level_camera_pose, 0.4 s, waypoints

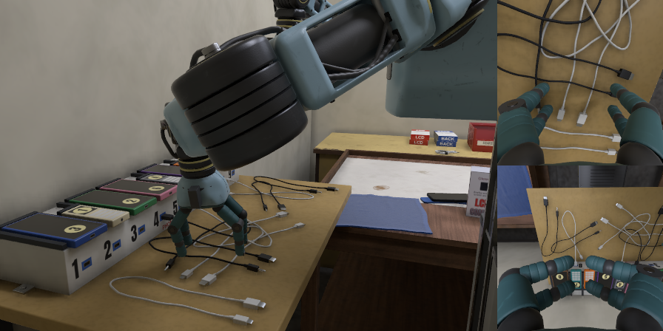R 84 74 1024, -6 100 2, -36 0 -93, 12, tips 19 -14 109, 19 14 109, -19 15 109, -19 -14 109. L -65 307 677, 12 99 11, 98 -10 -18, 85, tips 19 50 132, 19 -51 131, -19 -50 131, -19 52 131. Base. Camera 1199, 0 24 97, 100 1 0
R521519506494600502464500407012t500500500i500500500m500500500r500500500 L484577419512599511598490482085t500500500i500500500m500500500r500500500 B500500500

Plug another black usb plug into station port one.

R521519506494600502464500407013 L492577426500600508586496552044t500477481i500523481m500523481r500477482
